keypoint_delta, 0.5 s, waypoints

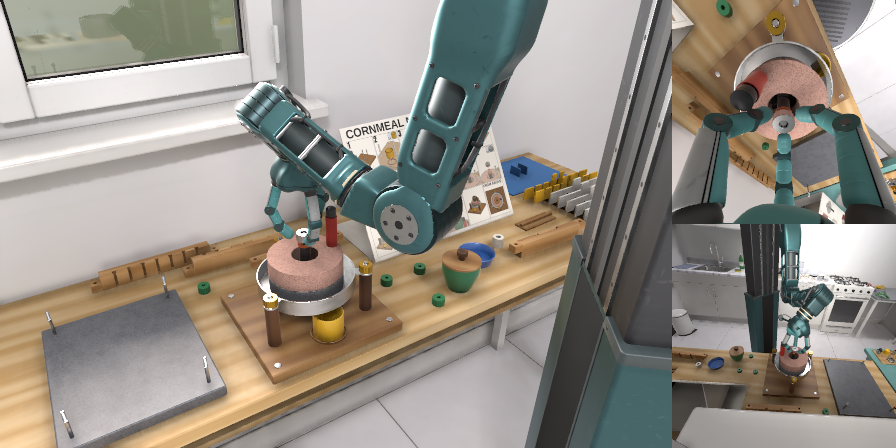R -65 463 787, 0 100 0, -57 0 -82, 33, tips 0 -25 152, 21 12 152, -22 12 152. Base. Camera 633, -1 50 87, 100 2 0

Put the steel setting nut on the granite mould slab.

R499500500495500491507501511t500505500i495497500m505497500 B500500500
